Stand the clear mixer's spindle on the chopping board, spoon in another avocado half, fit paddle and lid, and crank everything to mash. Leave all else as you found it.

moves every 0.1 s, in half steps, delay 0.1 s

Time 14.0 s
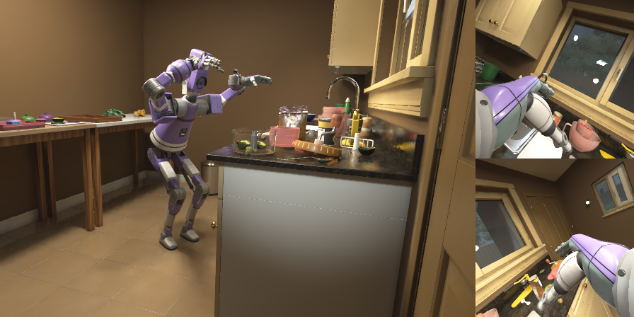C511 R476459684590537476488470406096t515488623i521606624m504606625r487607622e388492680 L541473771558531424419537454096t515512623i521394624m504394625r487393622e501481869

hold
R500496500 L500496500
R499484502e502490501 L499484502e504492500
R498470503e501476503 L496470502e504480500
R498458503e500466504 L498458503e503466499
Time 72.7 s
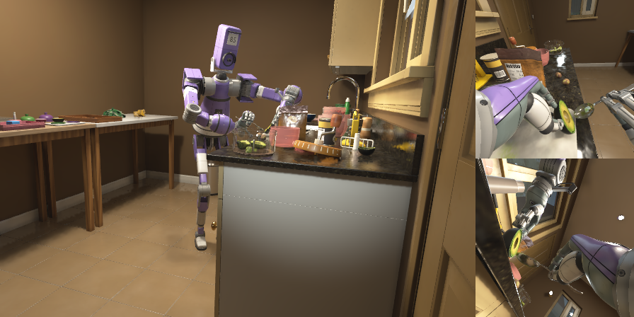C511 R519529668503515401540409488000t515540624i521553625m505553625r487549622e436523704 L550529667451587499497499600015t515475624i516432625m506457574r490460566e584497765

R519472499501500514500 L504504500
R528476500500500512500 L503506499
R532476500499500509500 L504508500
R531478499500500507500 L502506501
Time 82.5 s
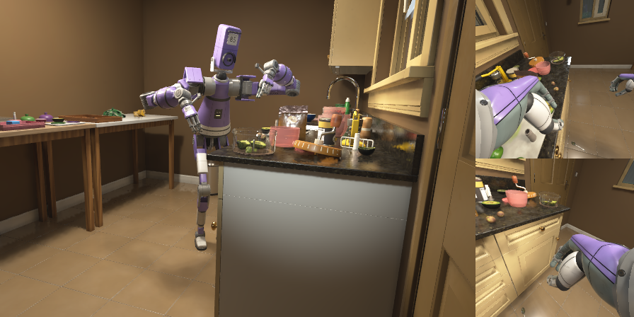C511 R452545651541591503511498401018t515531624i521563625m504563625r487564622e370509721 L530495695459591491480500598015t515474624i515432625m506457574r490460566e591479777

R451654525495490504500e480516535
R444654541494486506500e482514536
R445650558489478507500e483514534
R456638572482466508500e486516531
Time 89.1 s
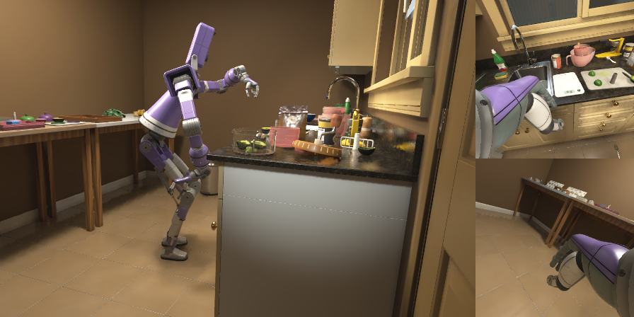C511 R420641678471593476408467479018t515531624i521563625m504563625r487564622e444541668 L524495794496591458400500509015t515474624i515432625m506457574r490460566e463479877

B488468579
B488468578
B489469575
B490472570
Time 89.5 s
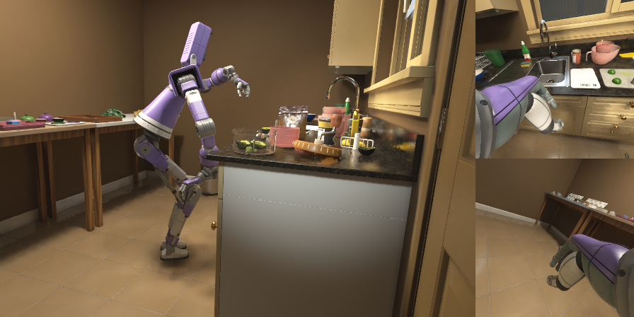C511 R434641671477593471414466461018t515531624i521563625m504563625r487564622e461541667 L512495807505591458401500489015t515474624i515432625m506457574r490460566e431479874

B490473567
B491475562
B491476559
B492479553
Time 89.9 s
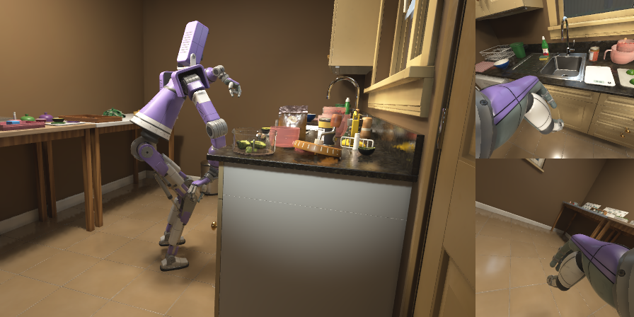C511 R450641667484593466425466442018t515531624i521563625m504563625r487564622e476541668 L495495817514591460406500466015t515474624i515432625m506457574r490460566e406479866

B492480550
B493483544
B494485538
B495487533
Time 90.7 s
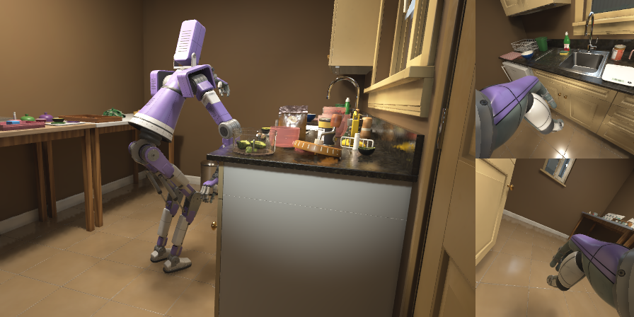C511 R467641667492593464440466427018t515531624i521563625m504563625r487564622e492541674 L477495823523591465416500446015t515474624i515432625m506457574r490460566e379479850

hold
hold
hold
R500502500 L500502500
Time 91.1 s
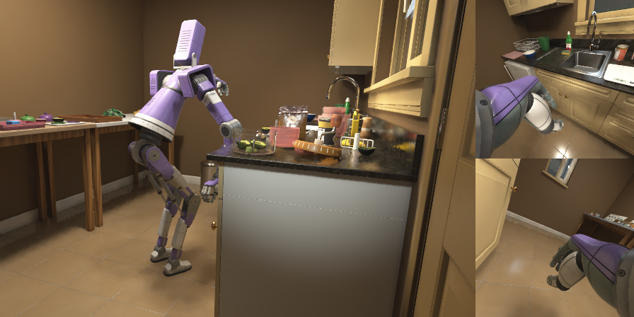C511 R468641667493593464442466426018t515531624i521563625m504563625r487564622e493541675 L476495823523591465417500445015t515474624i515432625m506457574r490460566e377479849

R498506499e498508499 L500508500e503514502
R498514499e499516497 L500516500e508528502
R498520499e500524496 L500524500e510540503
R498526499e500528496 L502528501e510542503
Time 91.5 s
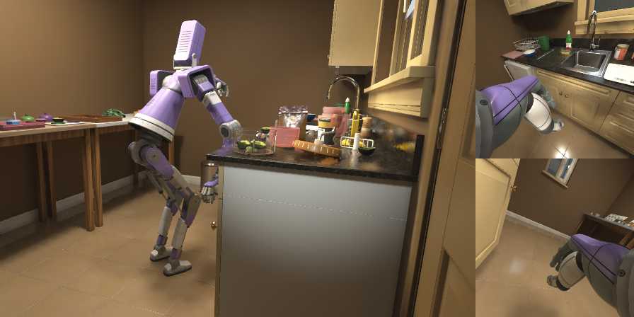C511 R468643667493593464442466426018t515531624i521563625m504563625r487564622e493542674 L476497823523591465417500445015t515474624i515432625m506457574r490460566e378482849

R499534497e499536497 L502534501e510548503
R499542497e498542499 L500542500e509554505
R500546500500500500500e499546502 L498548499499500502500e507556504
R500552500e495550504 L500552500e507560504
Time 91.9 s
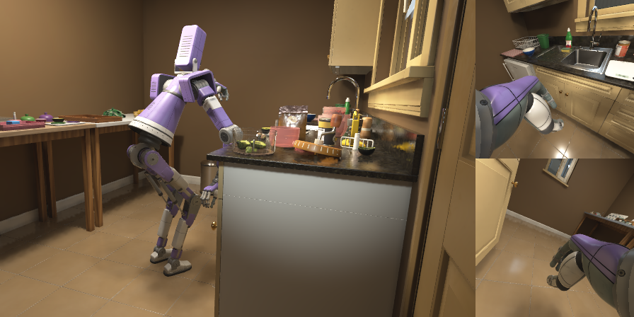C511 R468650666492593463442466426018t515531624i521563625m504563625r487564622e492549674 L476504823523591465417500445015t515474624i515432625m506457574r490460566e379492850

R500552500e494550506 L500552500e507560504
R500546500e498544503 L500546500e505552503
R502538501500500500500e502540501 L500538500e505546503
R502540501e500540500 L500540500e505546503
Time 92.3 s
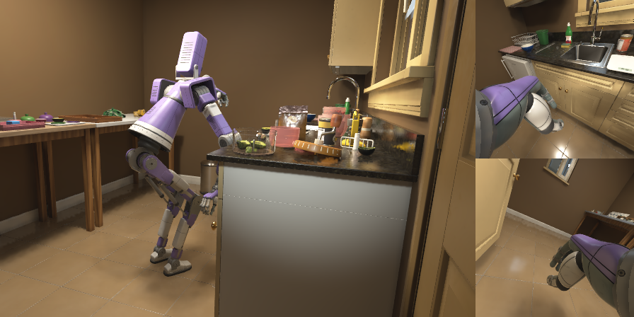C511 R467660666492593463442466426018t515531624i521563625m504563625r487564622e492559675 L476514823523591465417499445015t515474624i515432625m506457574r490460566e381504851

R500542500e500542500 L502542501e505548503
R500544500e502542501 L502544501e504550505
R500544500e502544501 L500546500e504552505
R502540501e503540499 L500540500e504548505
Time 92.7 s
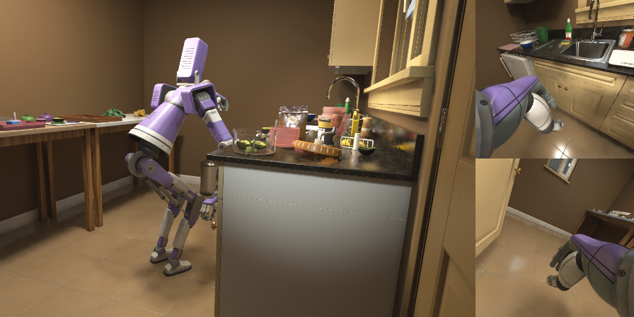C511 R467669666492593463442466426018t515531624i521563625m504563625r487564622e492568675 L476523823523591465417499445015t515474624i515432625m506457574r490460566e382514852

R500544500e502544501 L500544500e504550505
R500542500e503542499 L502542501e506548506
R500544500e502544501 L500546500e506550506
R500544500e502544501 L500544500e506550506
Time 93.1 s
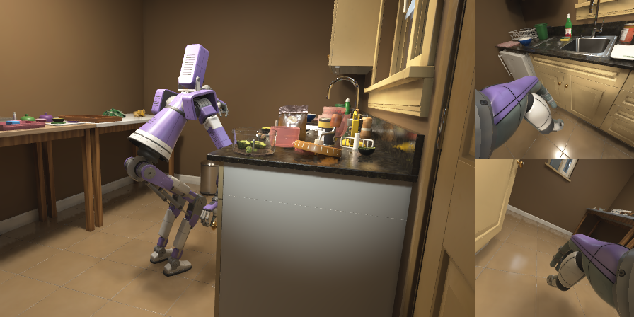C511 R467678666492593463442466426018t515531624i521563625m504563625r487564622e492577675 L477532823523591465417499445015t515474624i515432625m506457574r490460566e383524853

R500544500e503544502 L500544500e506550506
R500540500e504542500 L502540501e508548507
R500542500e505542499 L500542500e508550507
R500544500e504546500 L500546500e508552507
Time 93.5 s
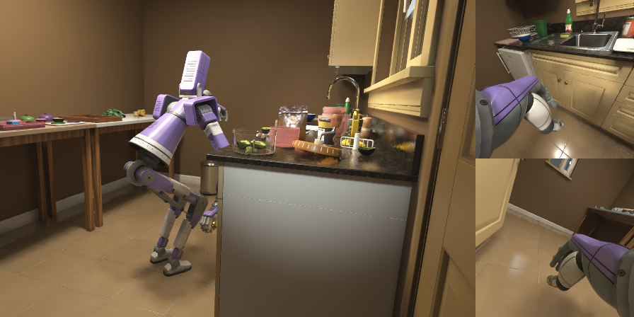C511 R468687666492593463442466426018t515531624i521563625m504563625r487564622e493586675 L477541823523591465417500445015t515474624i515432625m506457574r490460566e384535854

R500544500e504546500 L500546500e508550507
R500542500e505544499 L502542501e509550508
R500542500e507544500 L500540500e509550508
R500540500e507544500 L501540498e509548508
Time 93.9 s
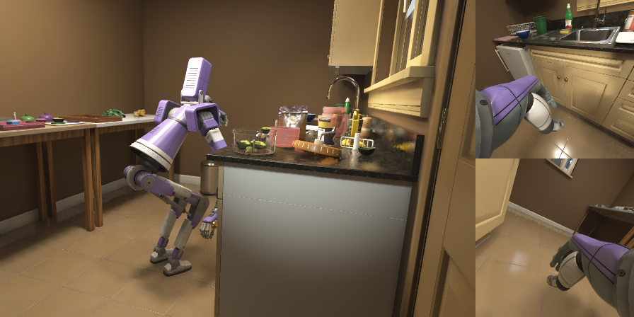C511 R467696666492593463442466426018t515531624i521563625m504563625r487564622e494595675 L477551823523591465417499445015t515474624i515432625m506457574r490460566e386545855

R500540500e508542498 L500540500e509548508
R500542500e505544499 L500544500e509550508
R502542501e505544499 L500544500e509550508
R500540500e508542498 L500540500e511546509
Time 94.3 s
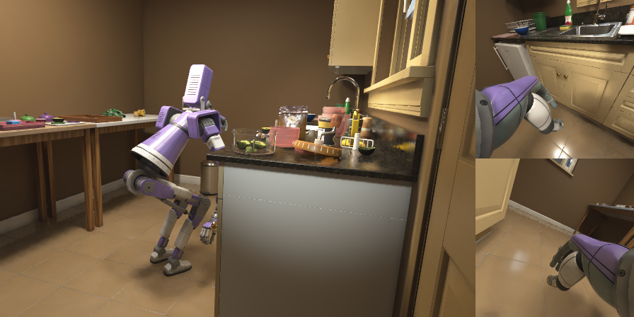C511 R468705666492593463442466426018t515531624i521563625m504563625r487564622e495604675 L477559823523591465417500445015t515474624i515432625m506457574r490460566e388556857

R500540500e508544498 L500540500e511548509
R500542500e507546500 L500542500e511550509
R500544500e507546500 L500542500e511550509
R502544501e507546500 L500542500e511548509
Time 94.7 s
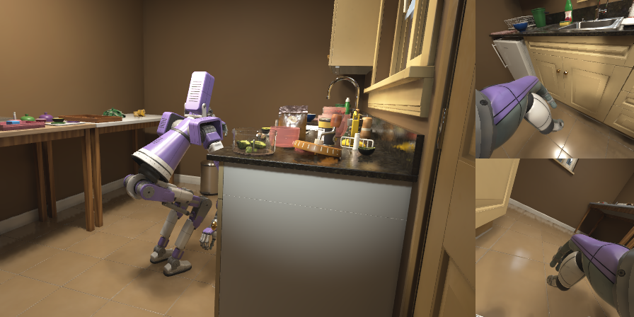C511 R468713666492593463442466426018t515531624i521563625m504563625r487564622e497614675 L477568823523591465417500445015t515474624i515432625m506457574r490460566e390566859

R502544501e504546500 L500542500e511550509
R502540501e505542499 L501540498e511548509
R502538501e505540499 L501538498e509544508
R500542500e504542500 L498540499e509546508
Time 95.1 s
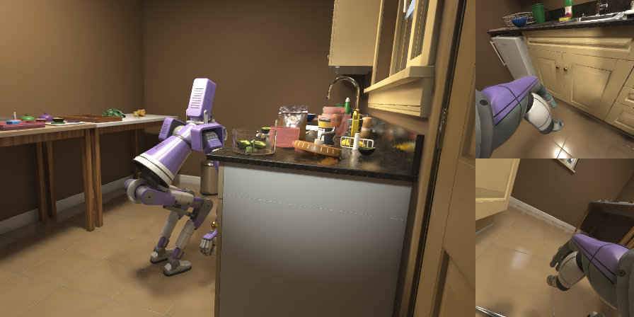C511 R468722667492593463442466426018t515531624i521563625m504563625r487564622e498623675 L477577823523591465417500445015t515474624i515432625m506457574r490460566e392576860

R499544502e503542502 L498540499e508546507
R501542503e501540503 L500540500501500498500e506544506
R502540501e499538502 L500538500e504542505
R502534501e500532500 L498534499e504536505
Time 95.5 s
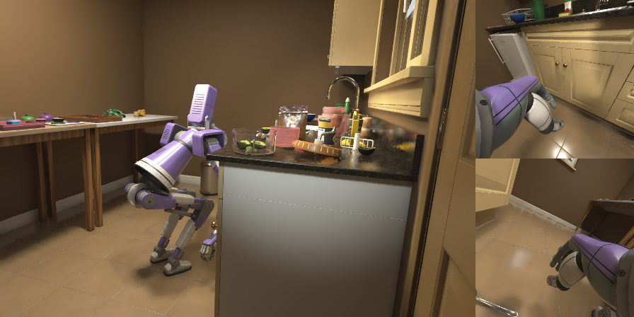C511 R468731667492593463442466426018t515531624i521563625m504563625r487564622e498632675 L477585823523591465417500445015t515474624i515432625m506457574r490460566e394585862

R500530500e501528498 L498528499e507532504
R500522500e498520499 L500522500e503524502
R500516500501500498500 L500516500e503516499
Le501508498
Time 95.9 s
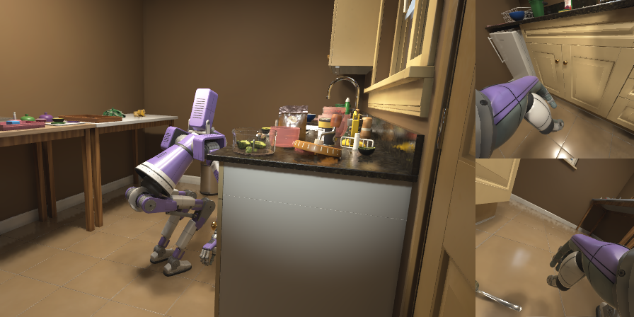C511 R468737667492593463442466426018t515531624i521563625m504563625r487564622e498638675 L476591823524591465417501445015t515474624i515432625m506457574r490460566e394592863

R500504500 L498504499
hold
hold
hold
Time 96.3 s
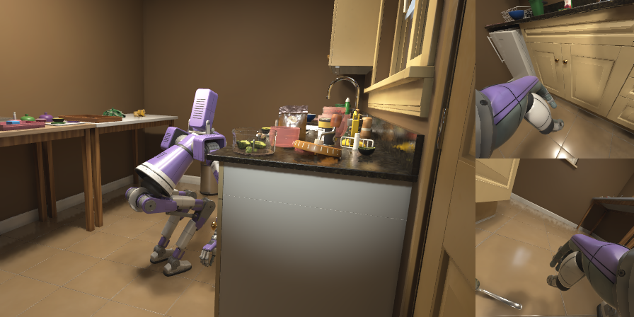C511 R468738667493593464441467426018t515531624i521563625m504563625r487564622e498638675 L476592823524591465417501445015t515474624i515432625m506457574r490460566e394593862

R492514498503498499500
R483528497504498498500
R474540497506498497500
R471546497506496497500
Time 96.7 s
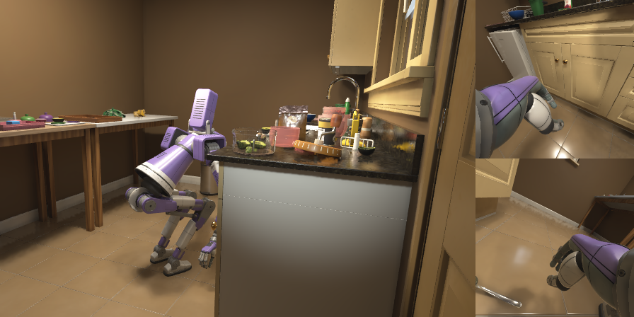C511 R466742667494594465442468425018t515531624i521563625m504563625r487564622e496640676 L476592823524591465417500445015t515474624i515432625m506457574r490460566e394593862

R467550497506496497500
R469550498507496495500
R474546497
R483544497504498498500
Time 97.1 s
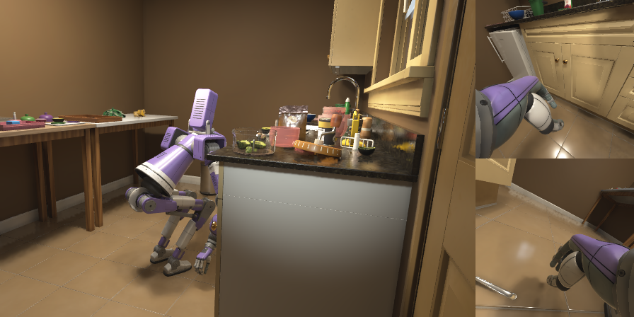C511 R460752666498595470443474422018t515531624i521563625m504563625r487564622e489646680 L476592823524591465417500445015t515474624i515432625m506457574r490460566e394593862

R491538499504498498500
R493534500
R496532500
R500526500
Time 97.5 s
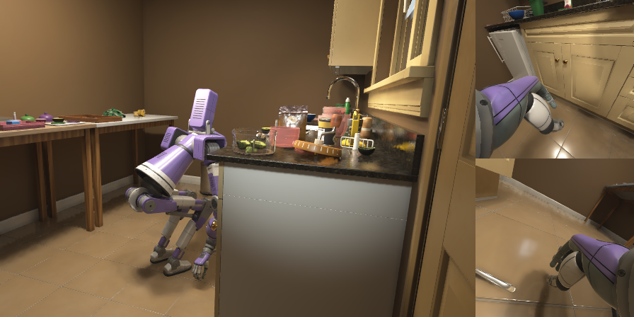C511 R458760666499596471443476421018t515531624i521563625m504563625r487564622e482650686 L476592823524591465417500445015t515474624i515432625m506457574r490460566e394593862

R500514500
R499506502
hold
hold
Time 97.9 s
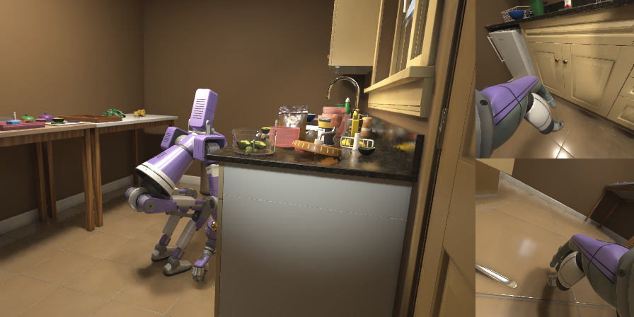C511 R458763666499596471443476421018t515531624i521563625m504563625r487564622e478653691 L476592823524591465417500445015t515474624i515432625m506457574r490460566e394593862

hold
B502496500
B506489500
L503500499 B510481500
B513475500
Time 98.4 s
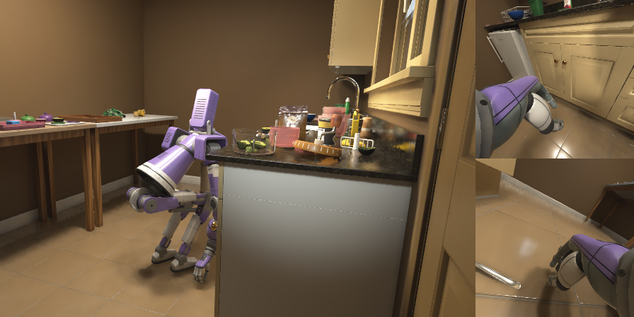C511 R461763665499596471443476421018t515531624i521563625m504563625r487564622e480653690 L479592822524591465417501445015t515474624i515432625m506457574r490460566e396593862

B516470500
B518467500
B518465500
B517467500
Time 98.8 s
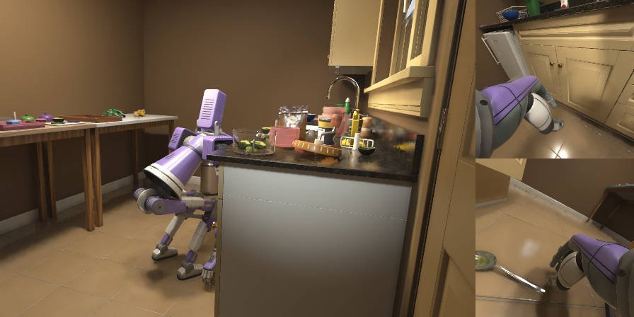C511 R474763660499596471443476421018t515531624i521563625m504563625r487564622e493653685 L493592817524591465417500445015t515474624i515432625m506457574r490460566e409593857

B515470500
B513475500
B510481500
B506489500
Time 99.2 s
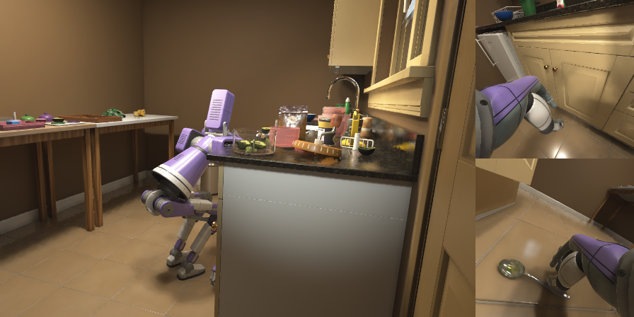C511 R486763654499596471443476421018t515531624i521563625m504563625r487564622e506653680 L505592811524591465417500445015t515474624i515432625m506457574r490460566e422593851

hold
hold
hold
hold
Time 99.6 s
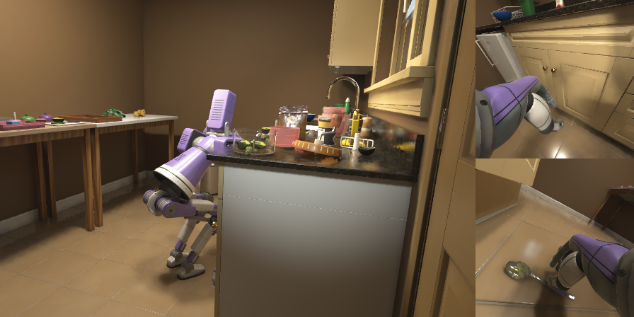C511 R488763654499596471443476421018t515531624i521563625m504563625r487564622e509653679 L507592811524591465417500445015t515474624i515432625m506457574r490460566e425593850

hold
R509506501
R515512502500502500500
R515518502
R509518501
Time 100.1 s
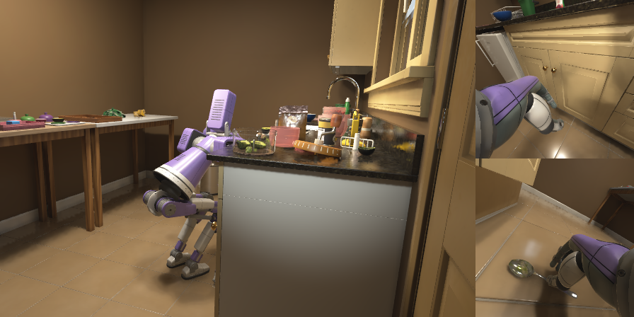C511 R490765654499596471443476422018t515531624i521563625m504563625r487564622e508653680 L507592811524591465417500445015t515474624i515432625m506457574r490460566e425593850

R503520502
R500516500
R497508501
hold
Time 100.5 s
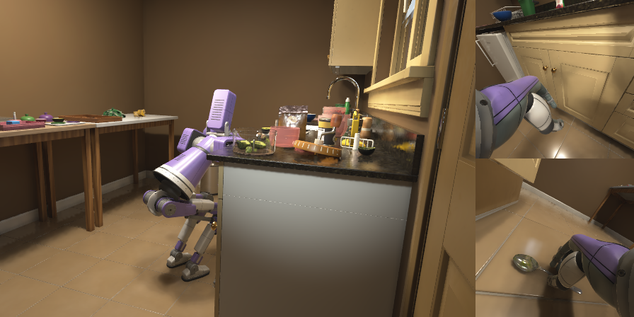C511 R491768654499596471443476422018t515531624i521563625m504563625r487564622e502656690 L507592811524591465417500445015t515474624i515432625m506457574r490460566e425593850

hold
hold
hold
hold
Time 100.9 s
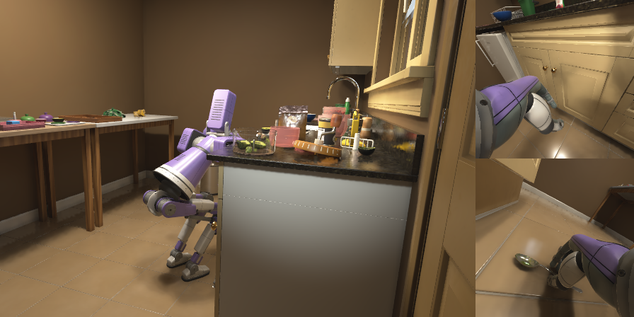C511 R491768654499596471443476422018t515531624i521563625m504563625r487564622e501656691 L507592811524591465417501445015t515474624i515432625m506457574r490460566e425593850

Rt500504501i500496501m500495500r500495500
hold
Rt500504500i500495500m500494500r500495500
Rt500506500i500492500m500494500r500494500
Rm500494500r500495500
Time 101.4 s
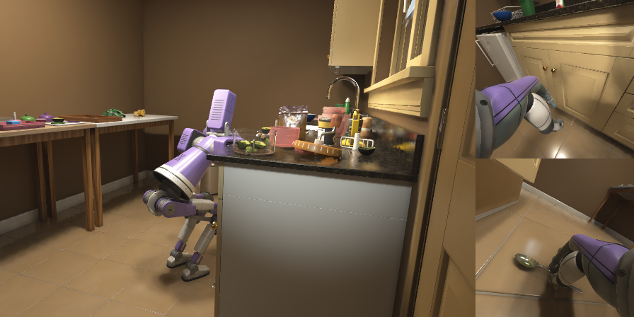C511 R491768654499596471443476422009t515535625i521559626m504557626r487559622e501656691 L507592811524591465417500445015t515474624i515432625m506457574r490460566e425593850

Rt500505500i500493500m500494500r500494500
Rt500502499i500496498m500499499r500493500
Rt501507497i499495497m500498498
Rt501512496i499493497m501497498
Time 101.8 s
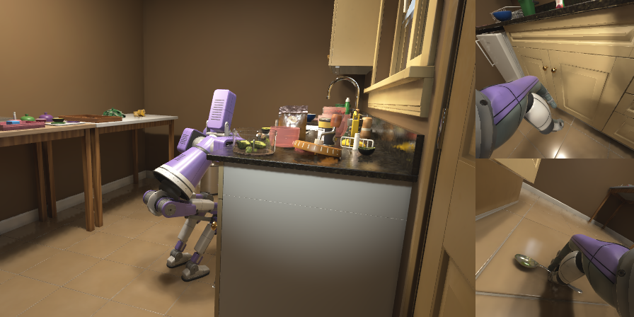C511 R491768654499596471443476422003t515536625i521554626m504554626r487551622e501656691 L507592811524591465417500445015t515474624i515432625m506457574r490460566e425593850

Rt501513495r501497499
Rt501508498i500496499m500499499
Rm500498499
Rt500506498
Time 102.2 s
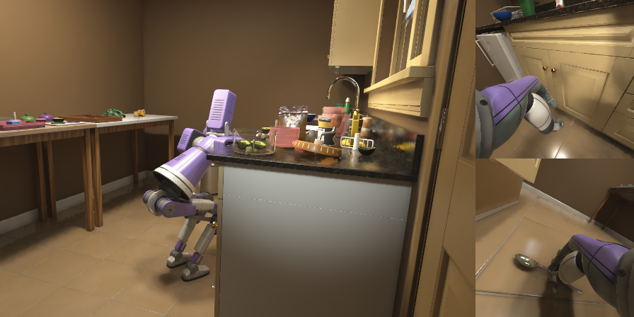C511 R491768654499596471443476422001t515538624i521554626m504554625r487550622e501656691 L507592811524591465417500445015t515474624i515432625m506457574r490460566e425593850

hold
hold
R502496501
R502488501
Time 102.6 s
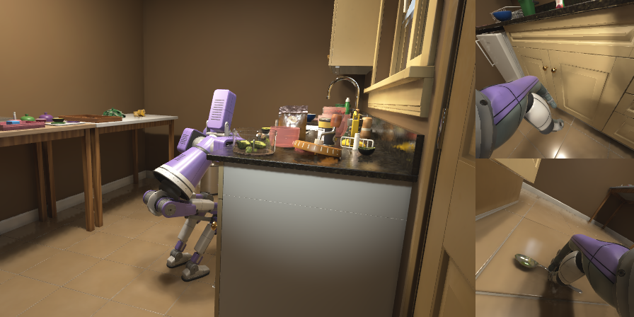C511 R491768654499596471443476422002t515537624i521554626m504554625r487549622e501656691 L507592811524591465417500445015t515474624i515432625m506457574r490460566e425593850

R501482498
R499482497t501504499i499496499r500502500
R500482500t501505499m500499500
R500484500t501506498i499495498m500499499r500502500
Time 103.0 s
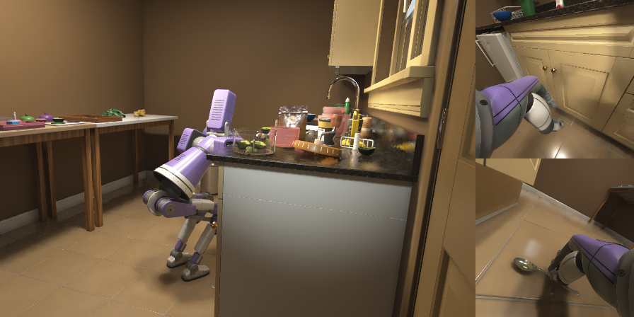C511 R491765654499596471443476422000t515541623i521552625m504552625r488548621e507654682 L507592811524591465417501445015t515474624i515432625m506457574r490460566e425593850

R500490500t501507497i500494497m500498499
Rt501508497i500493497m500498499
hold
Rt501504499i500496499m500499500
Rt501500501i500498500m500501501r500501500
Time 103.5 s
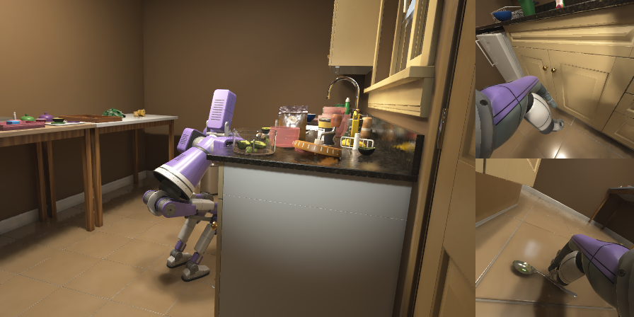C511 R491763654499596471443476422000t515542623i521551625m504551624r488550621e510652679 L507592811524591465417500445015t515474624i515432625m506457574r490460566e425593850

Rt501497501i500501500m500504501r500504500
Rt500493501i500507500m500509501r500509500
Rt500490501i500513501m500511501
Ri500511500m500509500r500510500
hold
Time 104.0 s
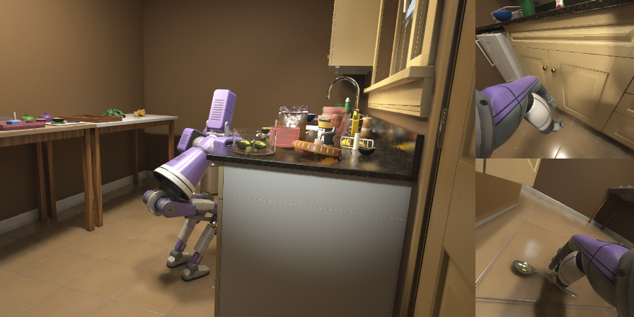C511 R491763654499596471443476422011t515534624i521560626m504560626r488558621e510652679 L507592811524591465417500445015t515474624i515432625m506457574r490460566e425593850

Rt500498500
hold
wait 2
R496508495504502498500
R493518489
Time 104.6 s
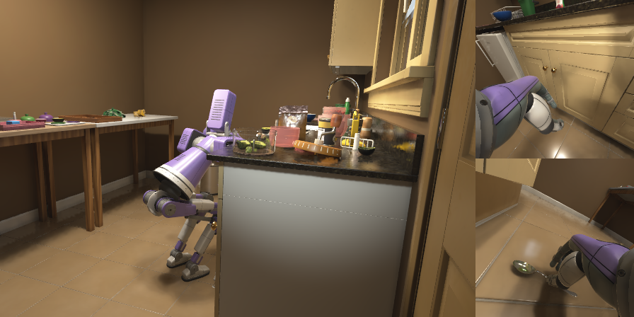C511 R491763654499596471443476422018t515531625i521564625m504563625r488563621e510652679 L507592811524591465417500445015t515474624i515432625m506457574r490460566e425593850

R493522489504502498500
R495520497
R498520499
R500516500
